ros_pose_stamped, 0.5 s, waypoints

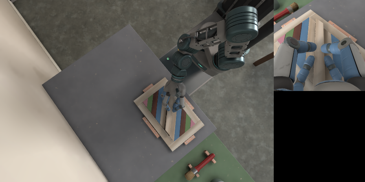R 486 175 925, 54 54 -64, 18 -82 -55, 31, tips 0 -22 154, 18 0 153, 0 28 157, -28 0 157. Base. Camera 682 138 1878, -11 -14 -98, -79 61 0
pose: {position: {x: 0.4860, y: 0.1751, z: 0.9248}, orientation: {x: -0.905, y: 0.002, z: -0.299, w: 0.301}}
gripper: {position: 0.0314}
thumb: {thumb_x: 0.0000, thumb_y: -0.0222, thumb_z: 0.1543}
index: {index_x: 0.0180, index_y: 0.0000, index_z: 0.1529}
middle: {middle_x: 0.0000, middle_y: 0.0282, middle_z: 0.1566}
ring: {ring_x: -0.0283, ring_y: 0.0000, ring_z: 0.1568}
base: {forward: 0.0000, left: 0.0000, turn_left: 0.000}

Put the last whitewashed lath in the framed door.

pose: {position: {x: 0.4882, y: 0.1770, z: 0.9115}, orientation: {x: -0.908, y: 0.003, z: -0.288, w: 0.306}}
gripper: {position: 0.0169}
thumb: {thumb_x: 0.0000, thumb_y: -0.0227, thumb_z: 0.1544}
index: {index_x: 0.0172, index_y: 0.0000, index_z: 0.1522}
middle: {middle_x: 0.0000, middle_y: 0.0187, middle_z: 0.1526}
ring: {ring_x: -0.0176, ring_y: 0.0000, ring_z: 0.1526}
